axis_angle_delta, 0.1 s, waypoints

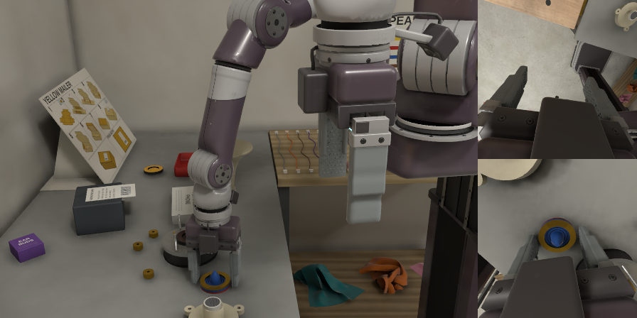R 401 64 837, 1 1 -100, 96 -28 0, 68. L 277 461 1195, -1 0 -100, 0 -100 0, 94. Base. Camera 416 905 1399, -7 -93 -36, -100 9 -3

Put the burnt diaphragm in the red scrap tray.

right position: 0.0 0.0 3.0; rotation: 0.43 -0.84 -0.33 0.4
left position: 0.0 -0.1 0.0; rotation: 0.32 -0.95 0.00 0.4
